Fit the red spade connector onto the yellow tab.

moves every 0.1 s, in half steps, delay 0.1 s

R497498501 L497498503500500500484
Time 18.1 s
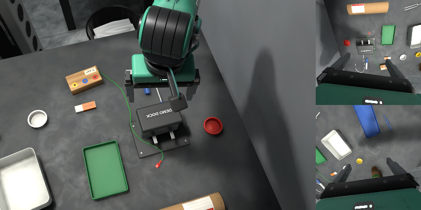C564 R372674311500600500400500495110e279631318 L511661333500600500400500494110e526635420

L498510499500504500500
L500528494500510500465
L502550488502518501500
L504568482502524501472
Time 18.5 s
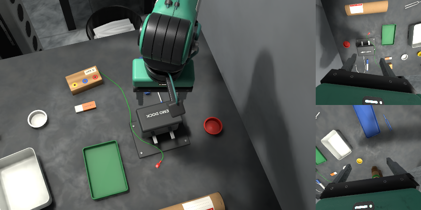C564 R372674311500600500400500495110e279631318 L511667331500600501400500501069e526636419

L505580479500528500500
L506588477500530500483e502508484
L506590477502530501500
L506592477503528499492
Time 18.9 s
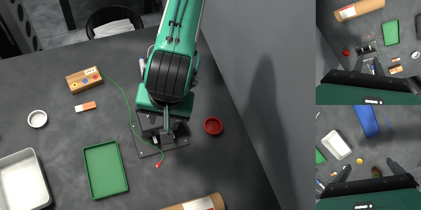C564 R372674311500600500400500495110e279631318 L513686326500600502403500523030e526637417

L506592477501526498500
L504592478500524500500
L503592484500520500500e498508470
L501590490498512499500
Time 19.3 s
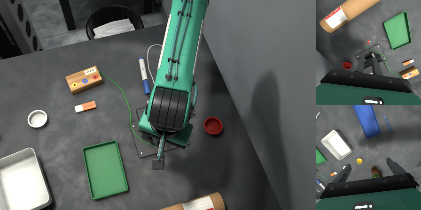C564 R372674310500600500400500495110e279631318 L515704322501600504408500539022e525637412

L499584496498506499500
L498568499498502499497
L497552501
L497536501
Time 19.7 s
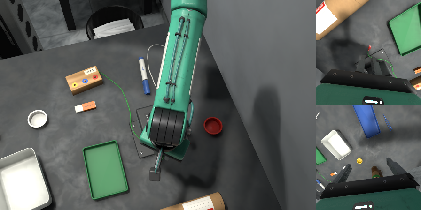C564 R372674310500600500400500495110e279631318 L515722321502600504410500543019e525639407

L497520501
hold
hold
hold
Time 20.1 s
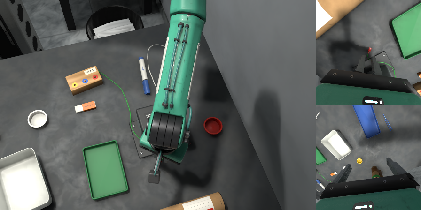C564 R372674310500600500400500495110e279631318 L515725321502600503410500543019e525640406

hold
hold
hold
hold
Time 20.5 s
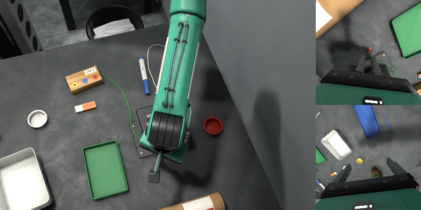C564 R372674310500600500400500495110e279631318 L515725321502600503410500543019e525640406

hold
hold
hold
L497496503
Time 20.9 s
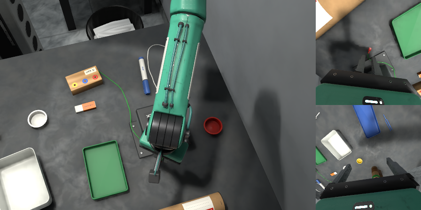C564 R372674310500600500400500495110e279631318 L515725321502600503410500543019e525640406

hold
L499496504
hold
hold
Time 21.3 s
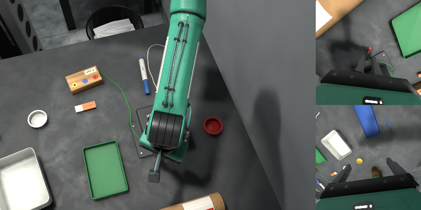C564 R372674310500600500400500495110e279631318 L515725321502600503410500543019e525640407

hold
L497506503
L497516503500502500500
L499528504
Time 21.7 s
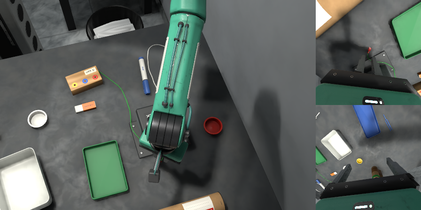C564 R372674311500600500400500495110e279631318 L515726321502600503410500543019e525640407

L501534504499502502497
L501532504
L499528504500502500500
L499520504
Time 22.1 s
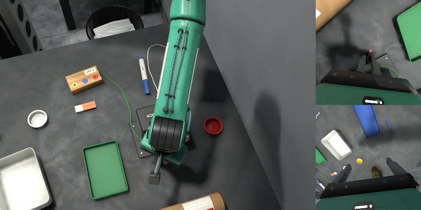C564 R372674310500600500400500495110e279631318 L515733322501600503410500544016e524641405

L499514504
Re503504499 L499508504e499510496
L497504501e499510496
hold
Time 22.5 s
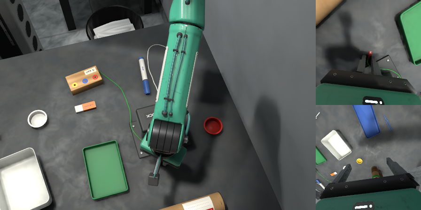C564 R372674310500600500400500495110e279631318 L515736322501600503411500545016e524642404

hold
hold
L499500504500500500484
hold
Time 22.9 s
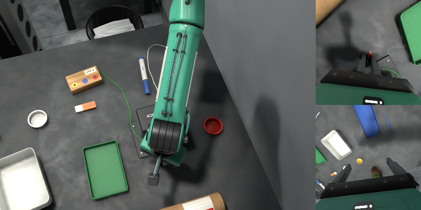C564 R372674311500600500400500495110e279632318 L515736322502600503411500545016e524643404

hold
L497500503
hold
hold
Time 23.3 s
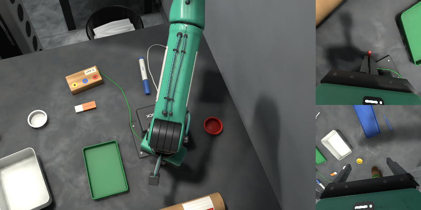C564 R372674311500600500400500495110e279632318 L516736322502600503411500545004e524643404

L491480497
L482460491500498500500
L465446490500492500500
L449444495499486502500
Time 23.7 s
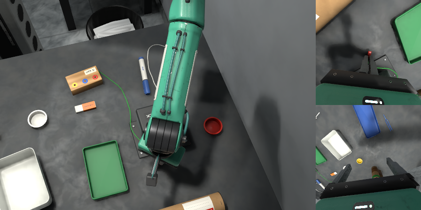C564 R372674310500600500400500495110e279632318 L513731320502600503410500543005e524642404

L432446506499480502500
L423454519497474501500
L432460537498470499500
R499498504 L445466559497468501500
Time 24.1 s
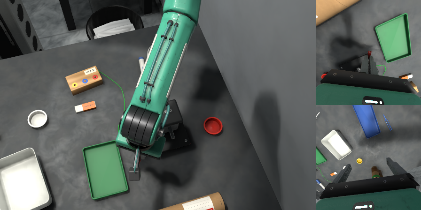C564 R372674310500600500400500495110e279632318 L497720323501600501403501525004e525641408

L461472580497466501500
L474476593497464501500
L482482598497464501500
L488490600498466499500
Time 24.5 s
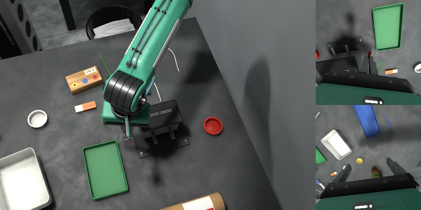C564 R372674311500600500400500495110e280632318 L491715341500600498400500499004e526645427

L495498598498466499500e489526602
L502506596498468499500e484528607
L521512578498474499500e480522593
L541514557500480500500e480516576
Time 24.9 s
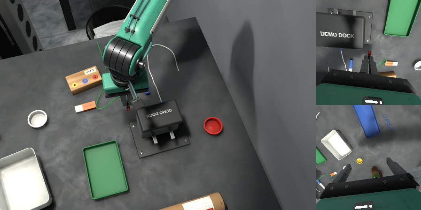C564 R372674311500600500400500495110e279632318 L490716359501600496402500478004e523649444

L551514535500488500500e483512553
L551514518500494500500e489506530
L541510510501496498500e495504515
L528506506
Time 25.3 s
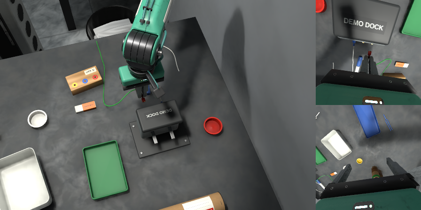C564 R372674311500600500400500495110e279632318 L501720365501600496405499470004e519652458

L513502505
L501498503498500499500
hold
hold
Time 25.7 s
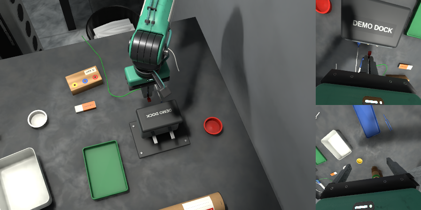C564 R372674311500600500400500495110e280632318 L503721366501600496405500470004e519652459

hold
hold
hold
hold
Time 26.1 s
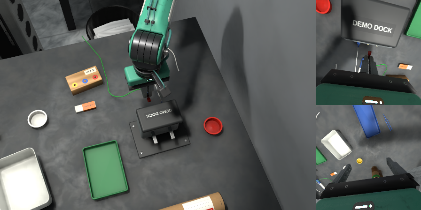C564 R372674311500600500400500495110e280632318 L503721366501600496405500470004e519652459

hold
L494504500
L487512500
L482520498503500499500
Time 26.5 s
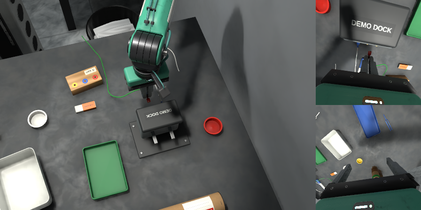C564 R372674311500600500400500495110e280632318 L502722365501600496405500470004e519652458

L480522497
L480522495501500498500
L484518497501500498500
L491510497
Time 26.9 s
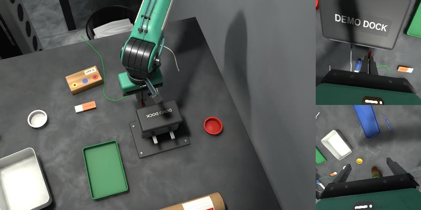C564 R372674311500600500400500495110e280632318 L499727364502600497405501470004e521650453

L498502495
L499498496
L499498496
L499498496
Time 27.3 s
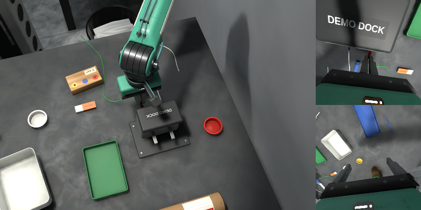C564 R372674311500600500400500495110e280632318 L499728363503600497405502470004e521650451

L499498496
L499498496
L499498496
L499496496
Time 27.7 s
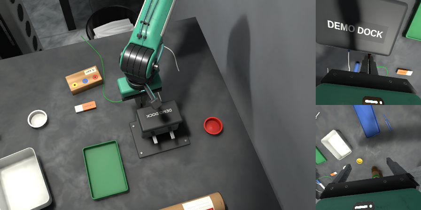C564 R372674311500600500400500495110e280632318 L499728362503600497405502470004e522650450

L499496496
L500498494498500499500
L501496492
L501496490496500499500
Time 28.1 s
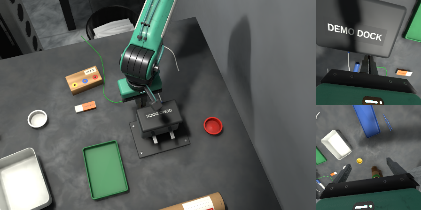C564 R372674311500600500400500495110e280632318 L499728361503600498405502470004e522649449

L502496488
L503496486494500498500
hold
hold
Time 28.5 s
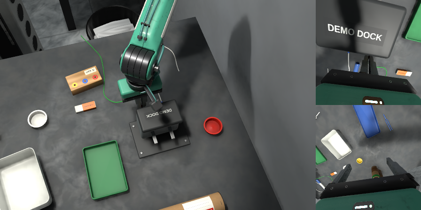C564 R372674311500600500400500495110e280632318 L499728361503600498405502470004e522649448

L503496486496502494500
L503496486497502490500
L503496486498500489500
L503496486496500492500
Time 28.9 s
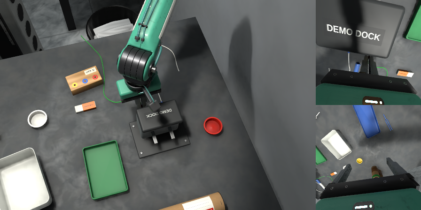C564 R372674311500600500400500495110e280632318 L499728361506600499405506470004e523649447

L503496486493500502500
L501496485490502511500
L501496485488502515500e493516521
L502496488489500513500e493516521
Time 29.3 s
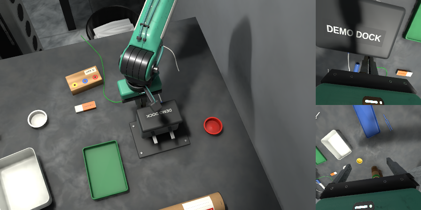C564 R372674311500600500400500495110e280632318 L499728361500600497404499471004e522650449

Le497504509
L502496488495500496500
L502496488497500490500
L502496488498500489500
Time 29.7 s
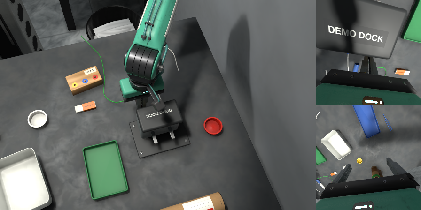C564 R372674311500600500400500495110e280632318 L499728361500600496405499470004e522650449

hold
hold
hold
L503496484
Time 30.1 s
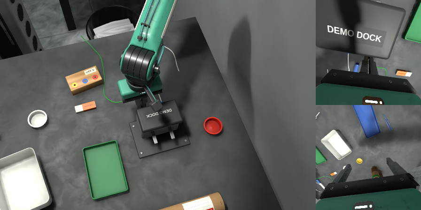C564 R372674311500600500400500495110e280632318 L499728361502600497405501470004e522650448

L503496480494502498500
L505496474
L506496470
L508496467491500497500
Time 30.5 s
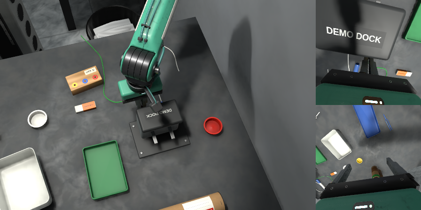C564 R372673311500600499400500495110e280632318 L499728360502600498404502470004e523649447

L508496467489500496500
L507496468
L508496467
L508496467488502498500
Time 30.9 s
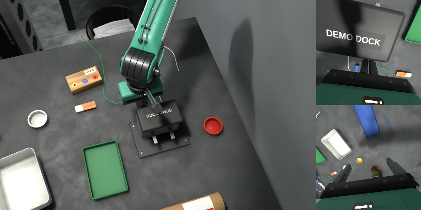C564 R372673312500600499400500495110e280632318 L500728360503600499405502470004e523649445

L508494467
L508492467
L508490467
hold
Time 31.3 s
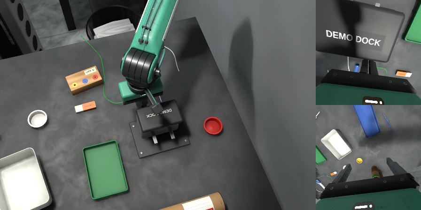C564 R372673311500600499400500495110e280632318 L500728360502600499404501471004e523649445

L506492466
hold
hold
L506490470
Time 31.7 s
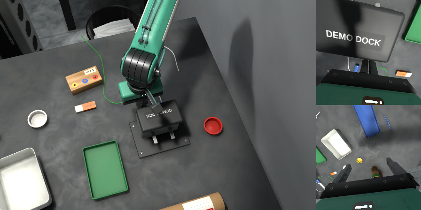C564 R372673311500600499400500495110e280632318 L500728360502600499404502471004e523649445

L507488475489500496500
L506488477
L504486476
L505486474
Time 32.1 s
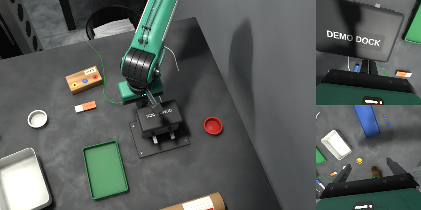C564 R372674311500600500400500495110e280632318 L500728359502600499404502470004e523649446

hold
L504488478
L504490478
L504490476488500498500
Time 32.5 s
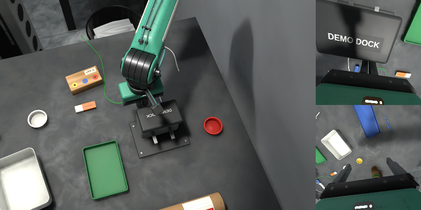C564 R372674311500600500400500495110e280632318 L500727359503600498404502470004e523649445

L504492476
hold
hold
L504494476
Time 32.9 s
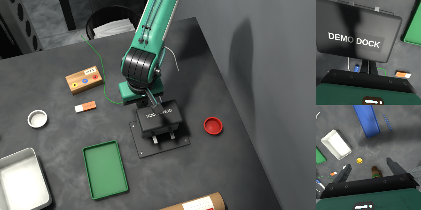C564 R372673311500600500400500495110e280632318 L500727359503600497405502470004e523649446

hold
hold
L504494482492500497500
L503494486494500498500
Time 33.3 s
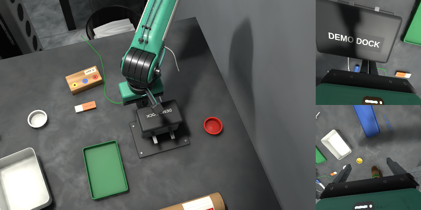C564 R372674311500600500400500495110e280632318 L500727359503600497405502470004e523649446

L501494492496500499500
L499494497498500499500
L500496500e498506506
L499496504498500499500e498506506
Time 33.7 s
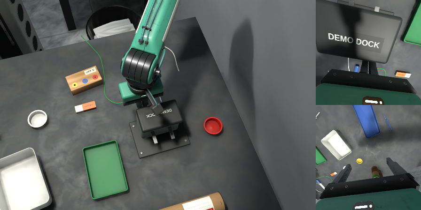C564 R372674310500600500400500495110e279632318 L500727359503600498404502470004e523649446

R497498503 L498496506e497506501
L498496506500500500500
hold
hold
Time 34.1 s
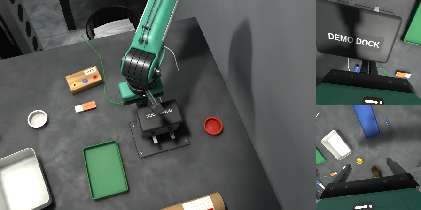C564 R372674310500600500400500495110e279632318 L500728359503600498404502471004e523650447

hold
L498496506
L499496504500500500512
hold
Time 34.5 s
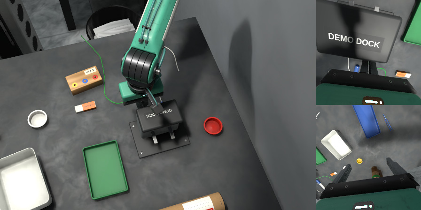C564 R372674310500600500400500495110e279632318 L500728359502600497404502471005e522650447

hold
hold
L497494501500500500503
L496482505
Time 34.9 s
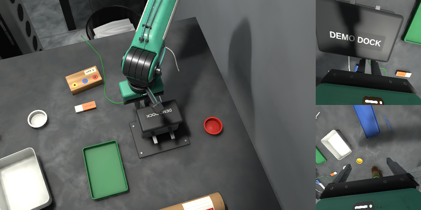C564 R372674311500600500400500495110e280632318 L500727359502600497404501471019e522650448

L497468509500500500511
L493454519
L493446527500500500515
L490440535
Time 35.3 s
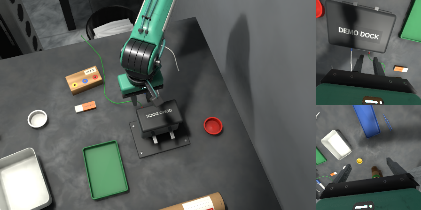C564 R372674311500600500400500495110e279632318 L499718362502600497404501471045e521651453

L489440538501500498510e486518540
L490448535
L490456528500500500505
L492468523
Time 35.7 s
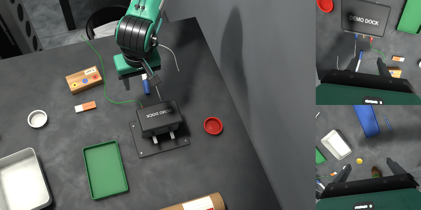C564 R372674311500600500400500495110e279632318 L497707369503600497404502470060e518654461

L495478515
L497486509
hold
hold
